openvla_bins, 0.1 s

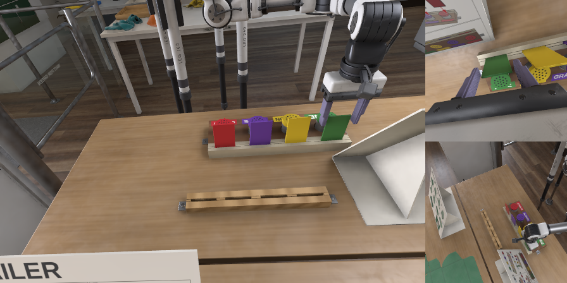R 315 -56 568, 9 72 69, -100 7 6, 67. Base. Camera 478, -9 -72 -68

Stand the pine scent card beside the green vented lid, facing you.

128 124 124 128 128 128 155 128 128 128
